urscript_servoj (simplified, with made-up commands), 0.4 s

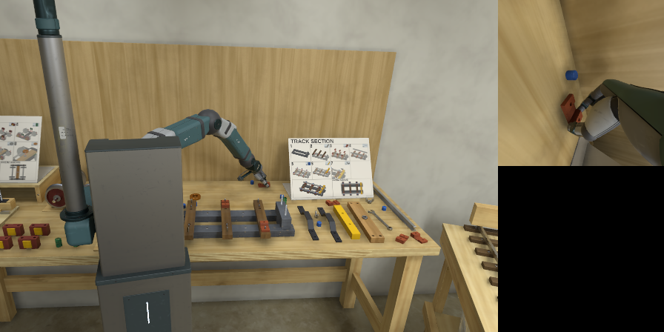R joints 50 74 63 -8 -53, 540 -600 21, -12 -61 -79, 98 -19 0, 13, tips 16 27 124, 15 67 125, 6 44 69. Torso joints 703. Base. Camera -1046 -43 781, 89 -26 -37, -26 -96 4
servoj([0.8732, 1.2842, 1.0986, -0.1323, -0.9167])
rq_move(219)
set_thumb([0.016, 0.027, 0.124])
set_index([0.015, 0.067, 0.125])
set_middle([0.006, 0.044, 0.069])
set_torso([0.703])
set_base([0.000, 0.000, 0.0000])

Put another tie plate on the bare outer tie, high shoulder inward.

servoj([0.8565, 1.0852, 1.4256, -0.2614, -0.9135])
rq_move(255)
set_thumb([0.020, 0.063, 0.109])
set_index([0.021, 0.032, 0.108])
set_middle([0.006, 0.044, 0.065])
set_base([0.000, 0.000, 0.0004])
